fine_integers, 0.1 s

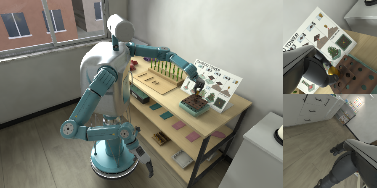R 324 -502 58, -1 -1 -100, 82 -58 0, 96, tips 15 -12 123, 21 106 124, 4 106 125. L 651 105 160, 0 1 -100, -82 -58 0, 10, tips 15 -29 124, 15 -64 125, 6 -44 68. Base. Camera 372 -1024 879, -10 81 -57, 99 14 2
32361,-50201,5811,27883,14413,-139,9600,1503,-1207,12306,2121,10567,12424,405,10635,12532,65091,10522,15972,-27849,14412,37,1014,1520,-2890,12406,1502,-6411,12543,604,-4396,6809,0,0,0

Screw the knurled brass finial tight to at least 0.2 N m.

32356,-50224,5792,27886,14408,-149,9600,1500,-1198,12309,2123,10560,12426,403,10630,12534,65137,10443,15978,-24042,20254,51,0,1604,-4186,12087,1701,-4992,12126,602,-4394,6568,1,-3,0
